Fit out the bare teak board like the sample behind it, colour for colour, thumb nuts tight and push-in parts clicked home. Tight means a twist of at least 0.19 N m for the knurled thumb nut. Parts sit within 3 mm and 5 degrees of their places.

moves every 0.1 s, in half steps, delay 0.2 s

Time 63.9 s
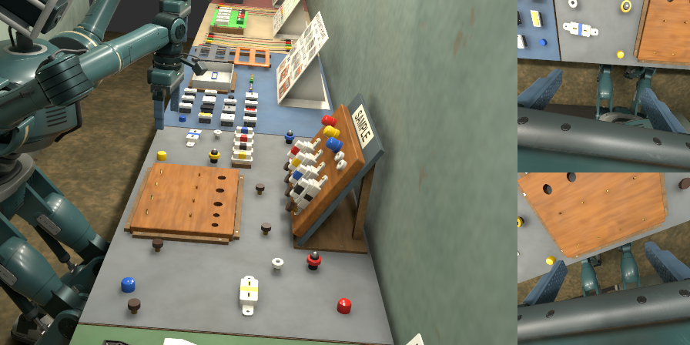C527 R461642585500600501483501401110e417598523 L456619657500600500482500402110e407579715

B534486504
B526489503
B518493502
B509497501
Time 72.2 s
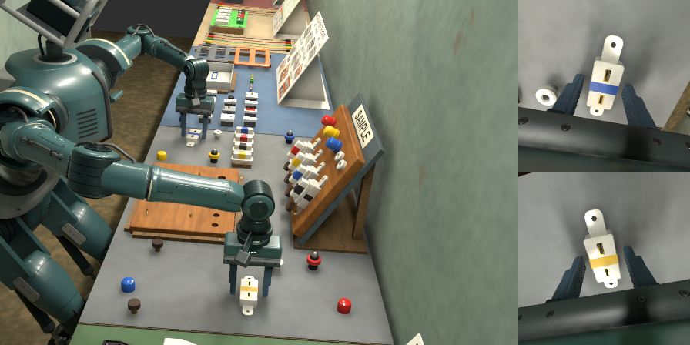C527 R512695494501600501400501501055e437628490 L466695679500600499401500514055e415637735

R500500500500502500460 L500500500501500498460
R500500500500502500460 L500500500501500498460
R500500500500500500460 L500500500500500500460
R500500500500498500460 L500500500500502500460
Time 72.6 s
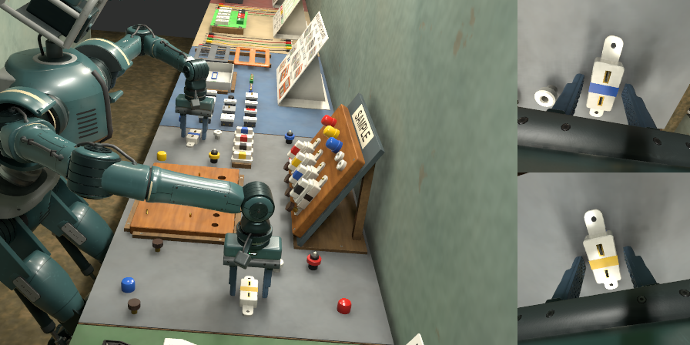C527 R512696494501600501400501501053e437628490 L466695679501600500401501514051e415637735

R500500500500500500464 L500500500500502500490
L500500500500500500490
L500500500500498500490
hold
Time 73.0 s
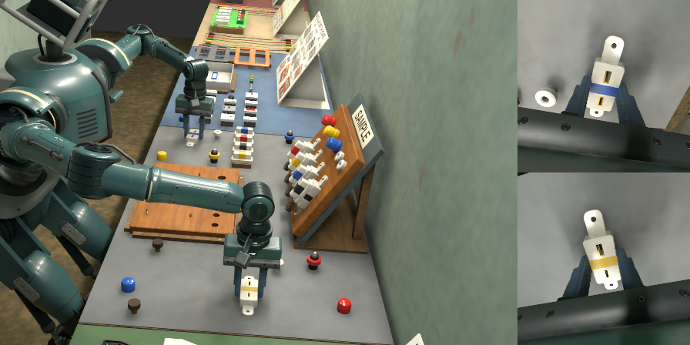C527 R512696494501600501400501501035e437628490 L466695679501600500401501515035e415637735

hold
hold
hold
L499484487500490500500
L498464470500480500500
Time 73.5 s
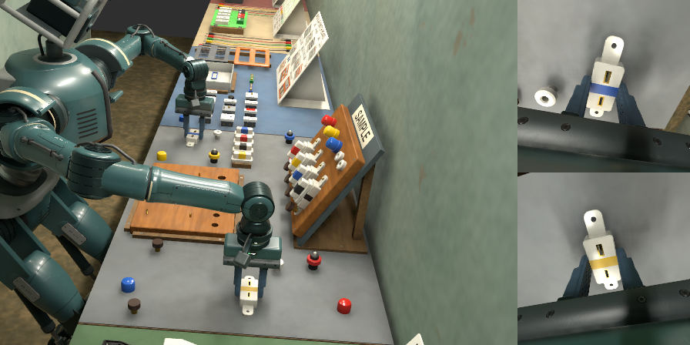C527 R512696494501600501400501502035e437628490 L466695679501600500401501514035e415637735

L499446447500470500500
L497438428500464500500
L498446420500464500500e592504469
L498460415499464502500e597498458
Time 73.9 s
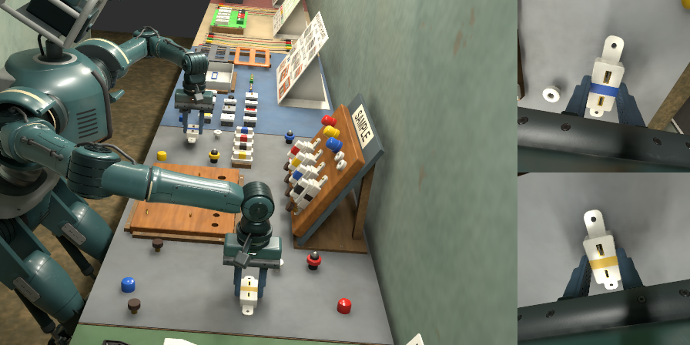C527 R512696494501600501400501502035e437628490 L465687671501600500400501496035e421638734

L498478415499462502500e595498450
L498494415500462500500e591504442
L498500415500462500500e586500439
L497500414500460500500e581500428
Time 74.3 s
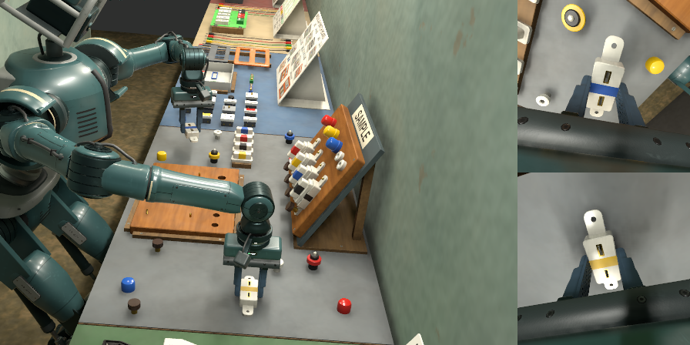C527 R512696494501600500400501502035e437628490 L465679652500600500405500469035e442639725

L497498414498460499500e573500426
L498500415498462499500e565496423
L497500417500462500500
L497498414500462500500
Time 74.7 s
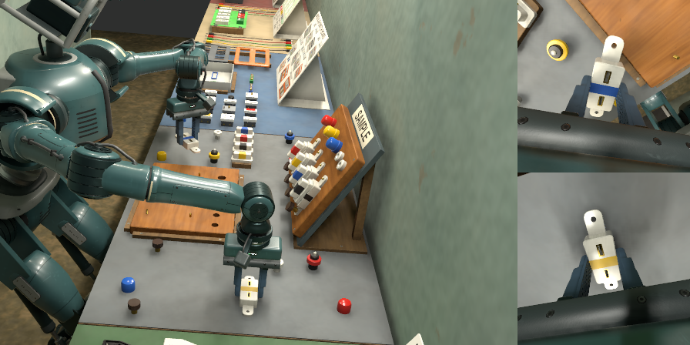C527 R512696494501600500400501502035e437628490 L464679633500600500418500443035e460639709

L497498414498464499500
L498500415498464499500
L497500417498462499500
L497498417498462499500
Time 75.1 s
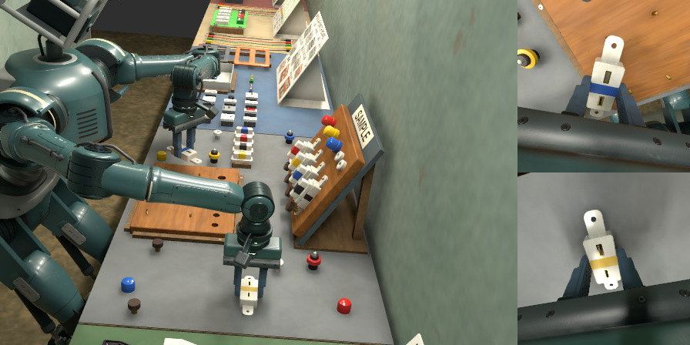C527 R512696494501600500400501502035e437628490 L464679614500600500437500422035e473638690

L498498415498462499500
L497500414500462500500
L496504416500464500500
L496508418498464499500
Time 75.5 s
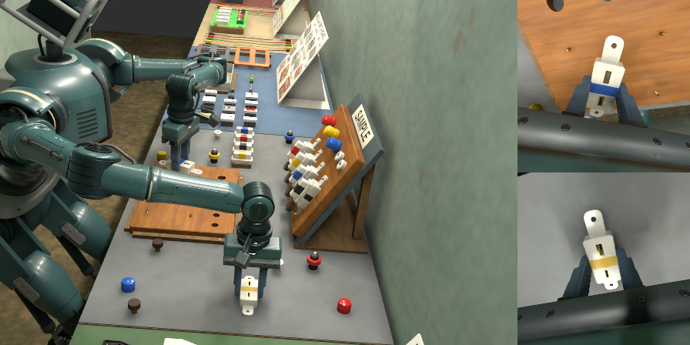C527 R512696494501600500400501502035e437628490 L463679595499600500463500407035e478636671

L498518427498462499500
L499526440498466499500e496504445
L500522464498478499500e496500469
L500516486498488499500e499506487
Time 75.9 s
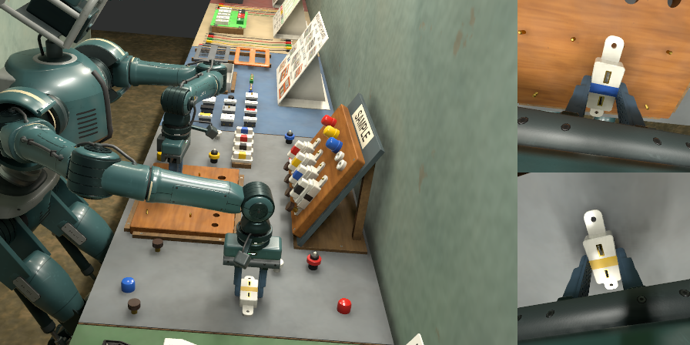C527 R512696494501600500400501502035e437628490 L462682578499600500490500400035e479636653

L501506496e499508497
hold
hold
hold
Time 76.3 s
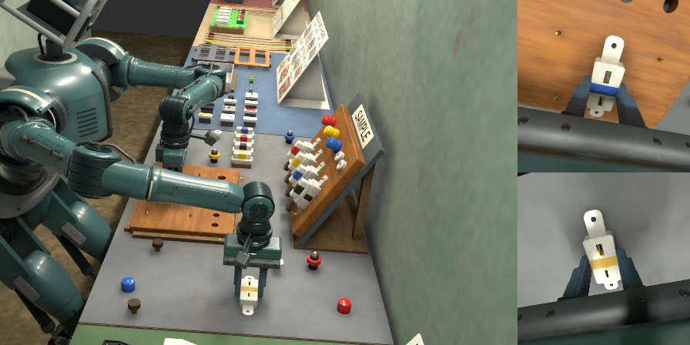C527 R512696494501600501400501502035e437628490 L462685574500600499498499400035e479637648

L494500501500502500500
L492502502501504503500
L493506503
L497510501500500500500
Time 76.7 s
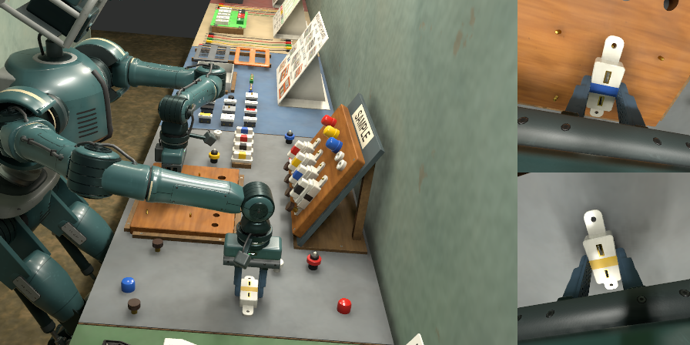C527 R512696494501600501400501502035e437628490 L462685575499600499497499400035e479637648

L500516500
L500518500
L500516500
L500514500
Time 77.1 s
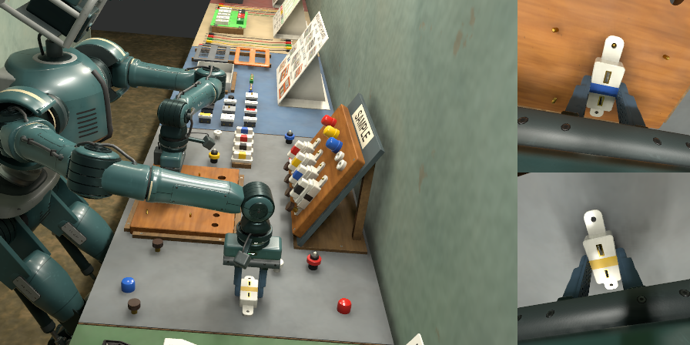C527 R512696494501600501400501502035e437628490 L461688575499600500497500400035e479639648

L500508500
L500506500
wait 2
L500506500500500500510
L500506500500500500509
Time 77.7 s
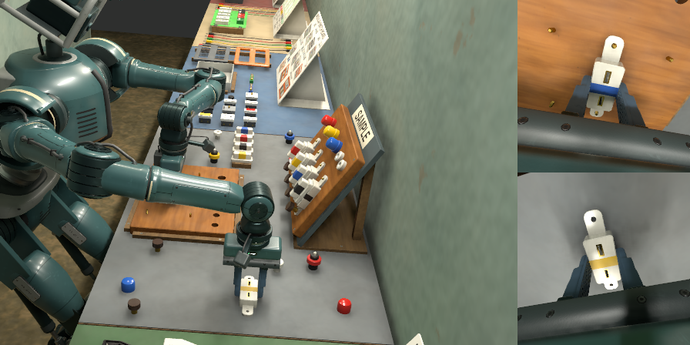C527 R512696494501600501400501502035e437628490 L461690575499600499497499400035e479640648

hold
hold
L500492500
L500476500
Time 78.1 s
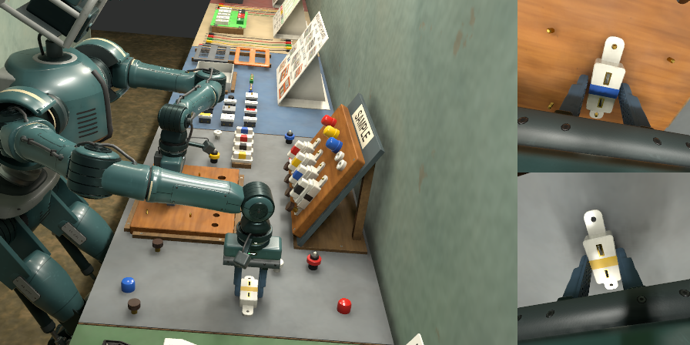C527 R512696494501600501400501502035e437628490 L461691575499600499497499400044e479641649

L501458503
L501444506
L507448522
L516464549e503474550
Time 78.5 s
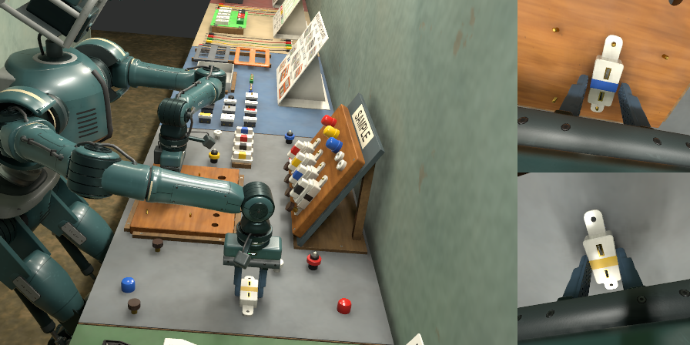C527 R512696494501600501400501502035e437628490 L461686575499600499497499400044e479638648

L524480573500500500504e503486579
L529492591
L532498597
L532500600
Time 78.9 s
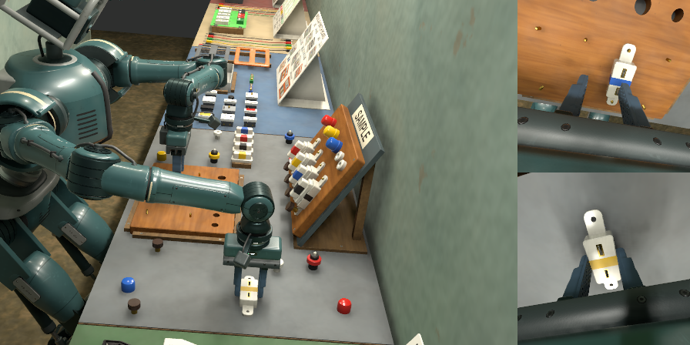C527 R512696494501600501400501502035e437629490 L464677585499600499497499400047e479633659

L532500600
L532502600
L532504600
L532506600
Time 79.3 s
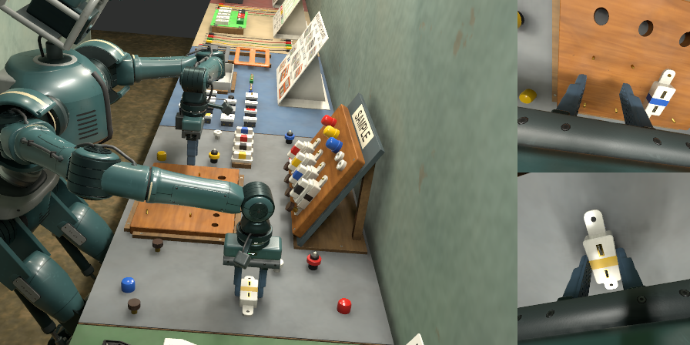C527 R512696494501600501400501502035e437629490 L471677607500600499497499400048e476635682

L532514597
L531524595e446506582
L527524580
L518520557
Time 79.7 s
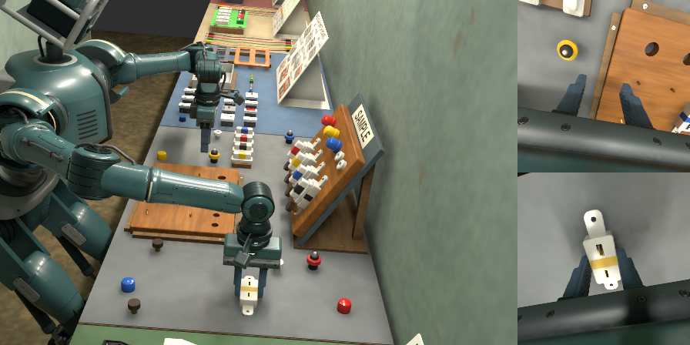C527 R512696494501600501400501502035e437629490 L479679629500600499497499400048e466638702

L511512531
L504504512
hold
hold
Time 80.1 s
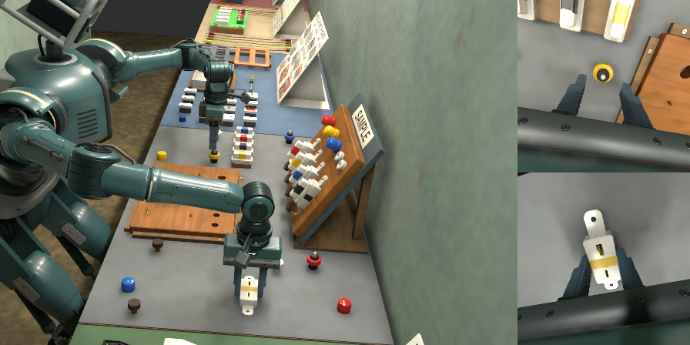C527 R512696494501600501400501502035e437628490 L483683642500600499497499400048e457639712

L504514498
L505528496499500497500
L504534498
L500532500
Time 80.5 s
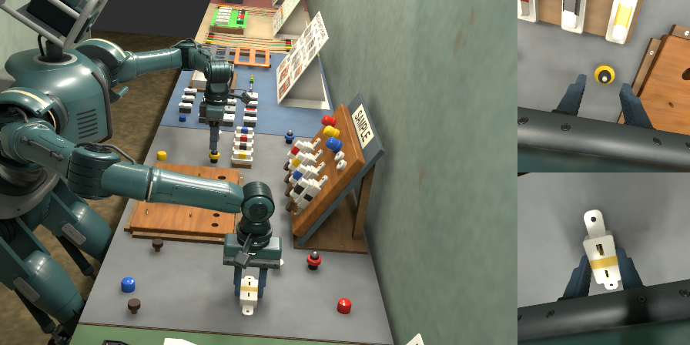C527 R512696494501600501400501502035e437628490 L483684642500600499497499400048e457640713

L500524500
L500514500
hold
hold
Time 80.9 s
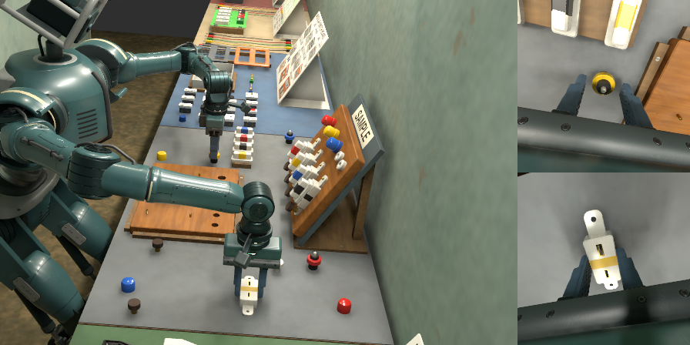C527 R512696494501600501400501502035e437628490 L484691642501600499497499400048e457643713

L500500500500500500460
L500500500500500500460
L500500500500500500460
L500500500500500500464
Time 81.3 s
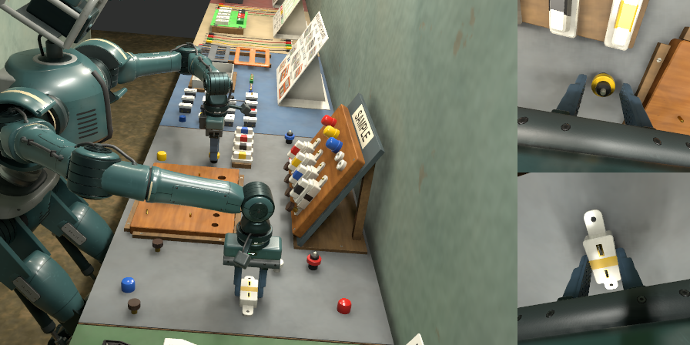C527 R512696494501600501400501502035e437628490 L484692642501600499497499400045e457643713

hold
hold
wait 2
L502486487
L504470469
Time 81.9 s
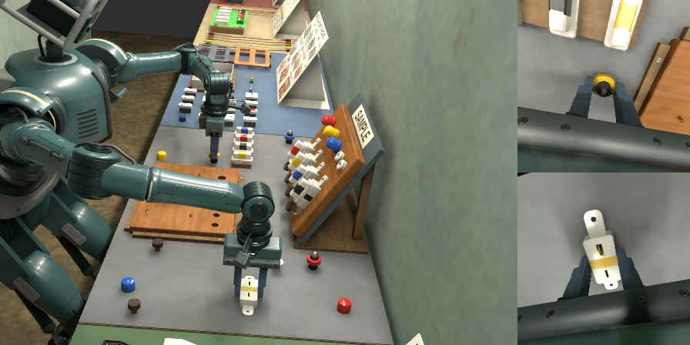C527 R512696494501600501400501502035e437628490 L484692642501600499497499400029e457643713

L507456445
L511454426
L509468413
L512486410
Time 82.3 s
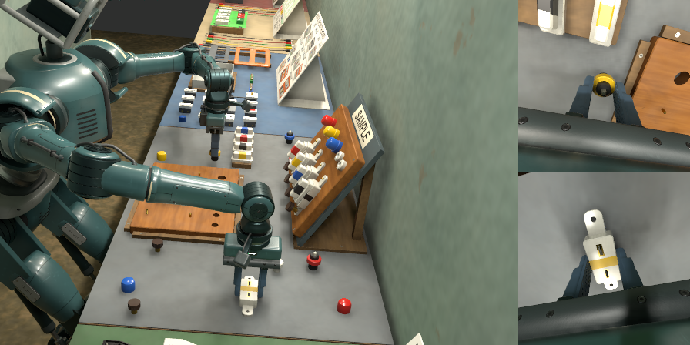C527 R512696494501600500400501502035e437628490 L485686635501600499497499400029e462641707

L512496410e541490419
L512500410e534490419
L511500411
L511502414
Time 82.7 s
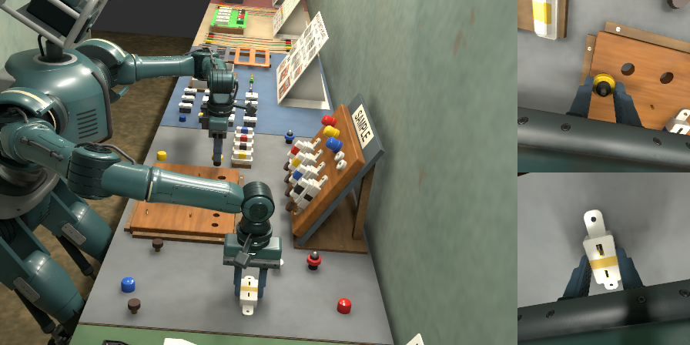C527 R512696494501600501400501502035e437628490 L487681616501600499497499400029e473639689

L511508421
L508512436
L505514460
L502512482
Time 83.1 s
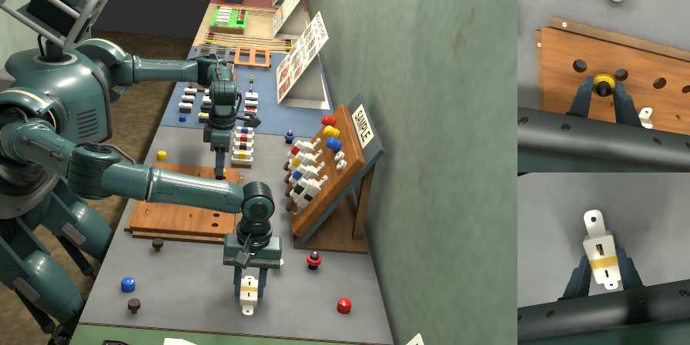C527 R512696494501600501400501502035e437628490 L489682597500600499497499400029e478638671

hold
hold
hold
hold
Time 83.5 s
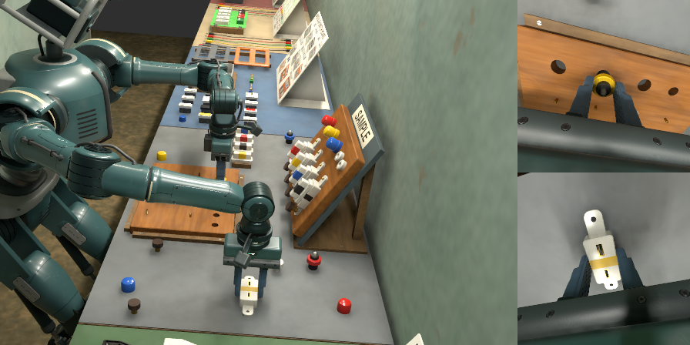C527 R512696494501600501400501502035e437628490 L490685591501600499497499400029e479639666

L500504500
L500510500
L500516500
L500518500
L500512500
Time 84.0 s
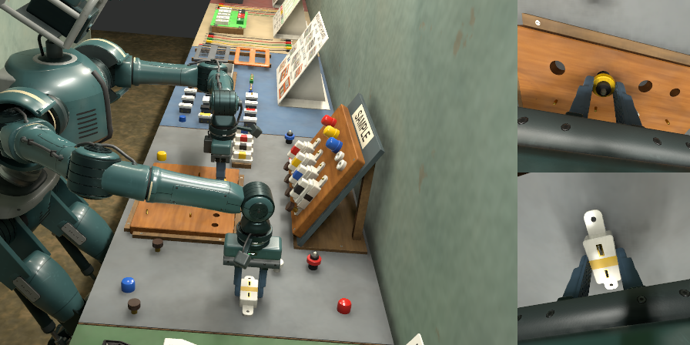C527 R512696494501600501400501502035e437628490 L490686591501600499497499400029e479640666

hold
hold
L500520500
L500534500
L500538500
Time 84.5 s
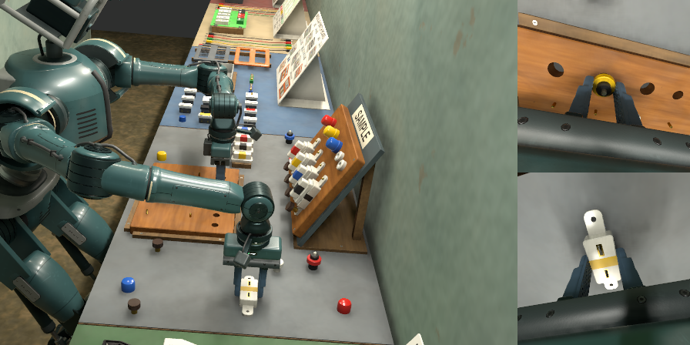C527 R512696494501600501400501502035e437628490 L490688591501600499497499400030e479641666

L500538500
L500538500
L500528500501500503500
L500518500
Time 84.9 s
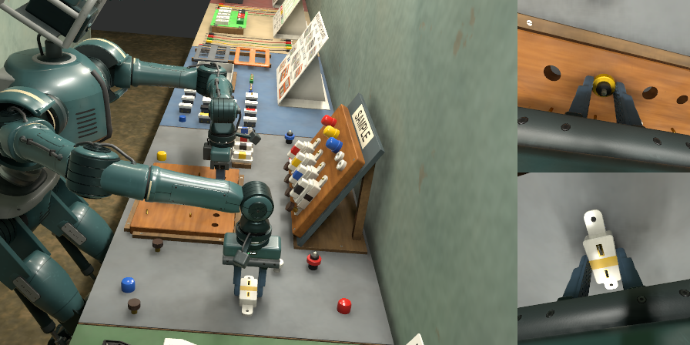C527 R512696494501600500400501502035e437628490 L490691591502600498497499400030e479643666

L500506500e500498500
L500502500e500494500
L500498500e500496500
Le500498500
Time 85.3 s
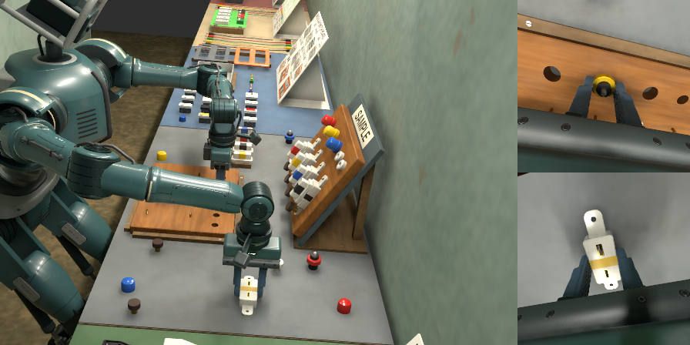C527 R512696494501600500400501502035e437628490 L490691591501600498496498400030e479643666

hold
hold
R500482500 L500498500502500501510
R499464502500498500500
R493444514500488500500
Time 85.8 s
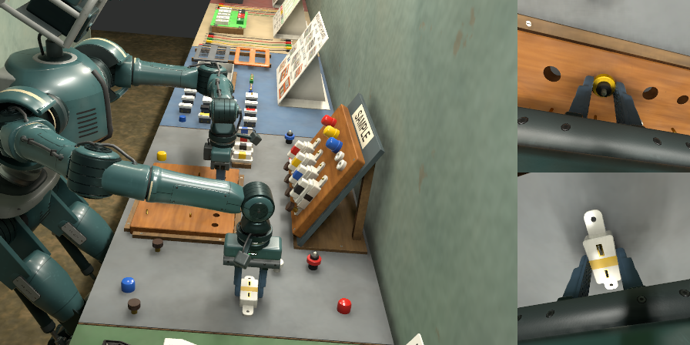C527 R512696494501600501400501502035e437628490 L490691591501600498496498400030e479642666

R485434531500478500500
R474432555500470500500
R463442574500464500500 L498498499
R458466585500462500500 L498484499
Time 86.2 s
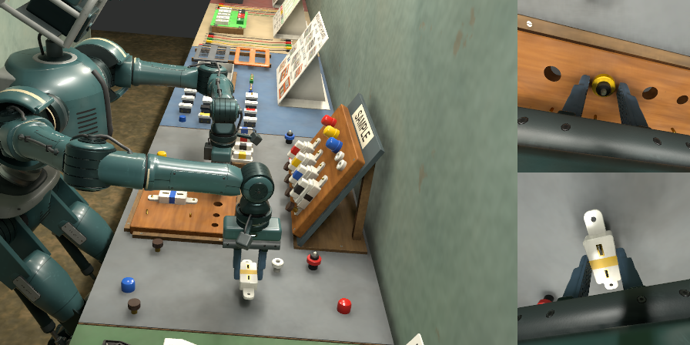C527 R511685497501600500400501493035e435623489 L490691591500600499496499400040e479642666

R457488587501464503500e489484498 L500466500
R456498588501464503500e496486502 L502450504
R458498590500462500500e498488503 L507442512500504500500
R456498588500462500500e503490507 L519448534500516500500
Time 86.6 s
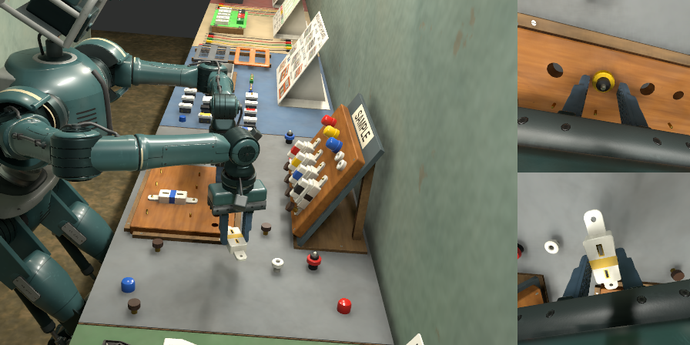C527 R502677515501600500406501466035e431618487 L490687591500600499496499400040e479640666

R458500590502464501500e509490511 L535464556500530500514
R458500590502464501500e513488516 L549482575500546500500
R456500588500462500500 L558496583500558500500
R457500587500462500500 L564502585500562500500
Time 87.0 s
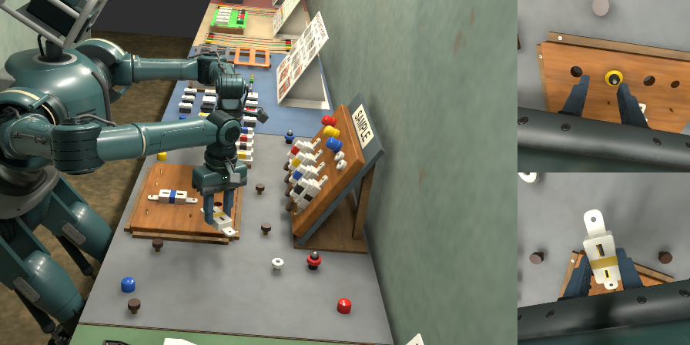C527 R492676535501600501420501440035e432615489 L494676598500600499484499401044e478635671

R459500588502464501500 L568500583500566500500
R459500588502464501500 L572500581500568500500
R457500587500464500500 L573500579501568498500e491494528
R456500588500462500500 L576502574501568498500e493490514
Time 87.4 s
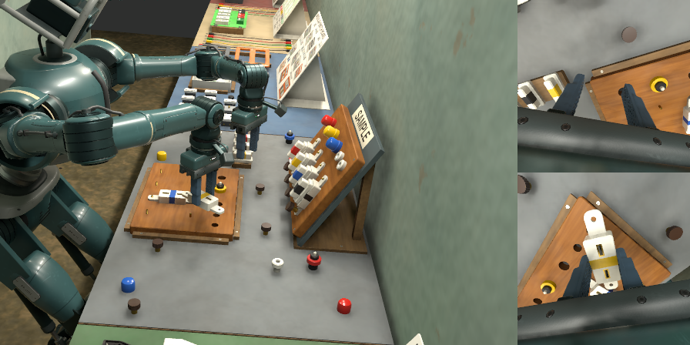C527 R482676555500600501440501420035e437613494 L508675617500600498441499419054e475636684

R458502590500462500500e533494552 L580504572501568498500e498492503
R457512587502464501500e535496556 L582510568501566498500e502498489
R460518586502464501500 L582516564501562498500
R462530576500464500500 L576532552501550498500
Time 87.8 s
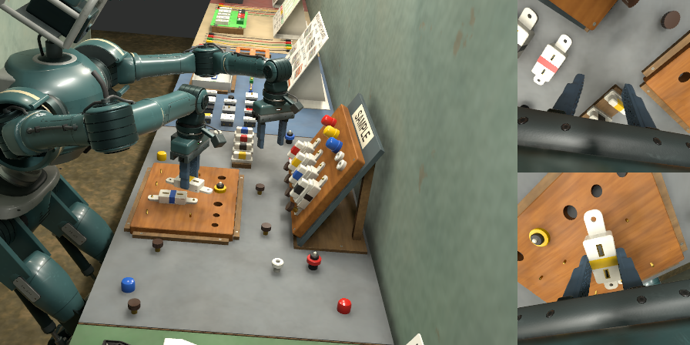C527 R472677574500600501466501406035e444611505 L525676634500600499409499458054e474635687

R471536562500466500500 L566538541501538498500
R482530538502476501500 L541530525501524498500
R492518516503488499500 L518520509501510498500
R498508503501496498500 L506510499
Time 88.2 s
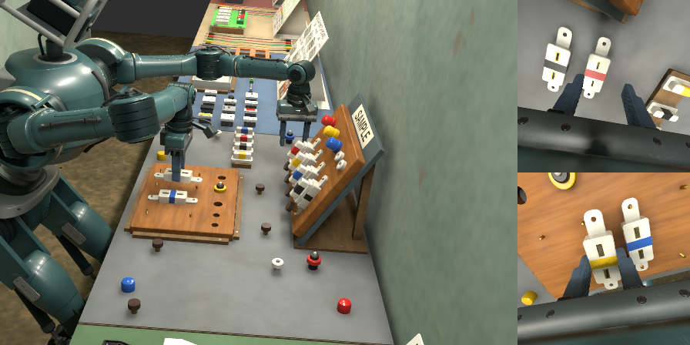C527 R464683591500600501493501400035e452612518 L542682646500600499400500495054e476636681

hold
hold
R500498500
L500502500
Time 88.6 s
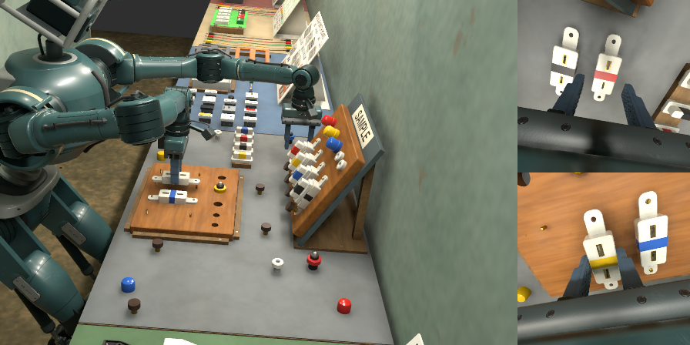C527 R463685594500600502498502400035e453614519 L544685647501600499400501500054e476637680

R502504501499498502500 L497518501500502500500
R503510502 L494536501
R502514504 L497544501
R502516501 L497542501
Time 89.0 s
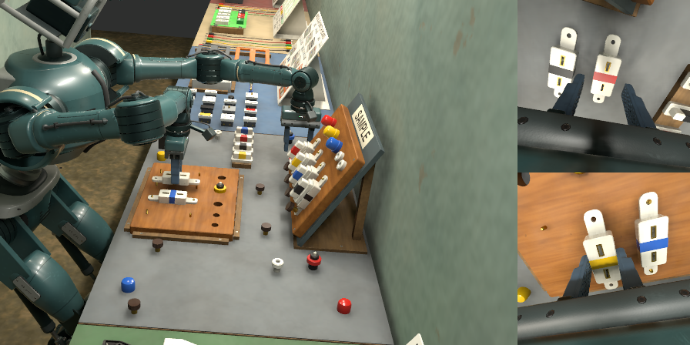C527 R463686594499600501499501400035e453614520 L544687647501600499400501501054e476638680

R500516500 L500530500
R500514500 L500518500
R500508500
hold
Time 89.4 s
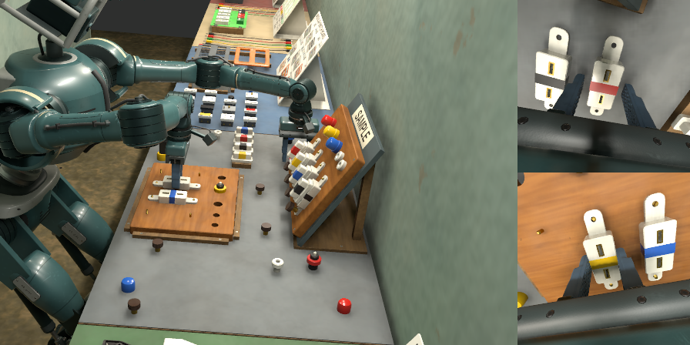C527 R463690594499600501499501400035e454616520 L544695647501600499400501501054e476642681

L500500500500500500460
L500500500500500500460
L500500500500500500460
L500500500500500500460
L500500500500500500464
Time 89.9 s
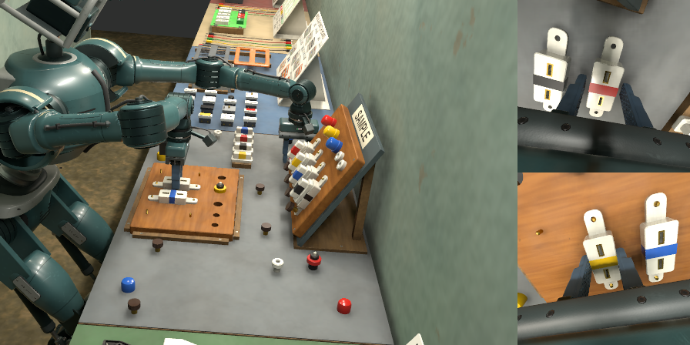C527 R463690594499600501499501400035e454617520 L543696647501600499400501501044e476643681

hold
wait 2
R500504500500500500510 L500484500
R500504500500500500509 L499466502
L484446502500494500500
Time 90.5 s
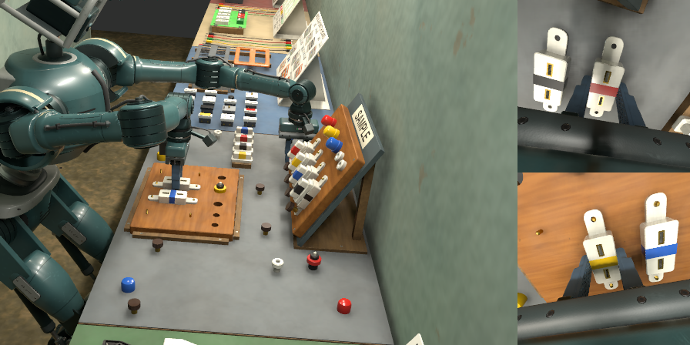C527 R463690594499600501499501400035e454617520 L543696647501600499400501501035e476643681

L465436503500488500500e489470538
L436442506500476500500e477472561
R500498500 L410458506501464503500
R501484498 L396478501501454503500
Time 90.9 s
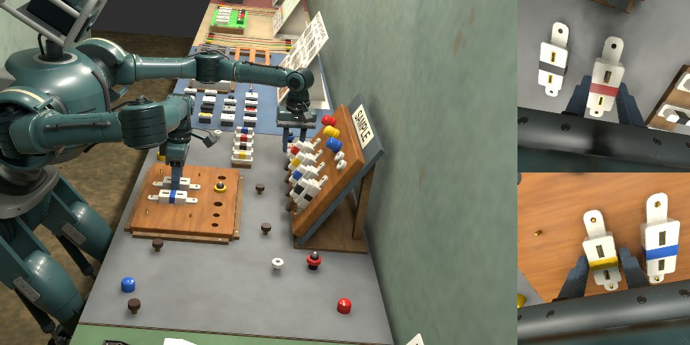C527 R463690594499600501499501400044e454617520 L540685648501600499400501496035e474638686

R501468498e492478497 L395492493499448502500
R504454498e489472495 L395500486499446502500
R509448494e488474492 L394502478499446502500
R529460478 L398500469499446502500
